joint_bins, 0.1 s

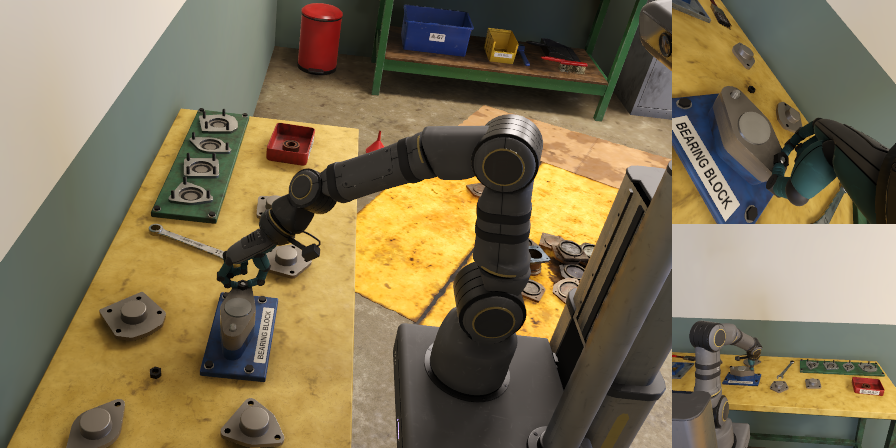R joints 0 1 -17 125 44 27 -66, 462 -52 65, 3 0 -100, 97 24 3, 5, tips 15 27 90, 16 51 92, 5 37 53. Torso joints 469. Base. Camera 350 812 836, -3 -81 -58, -99 -4 11

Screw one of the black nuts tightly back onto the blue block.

132 126 137 131 88 121 183 0 128 128 128 128 128 128 128 128 128 128 128 128 128
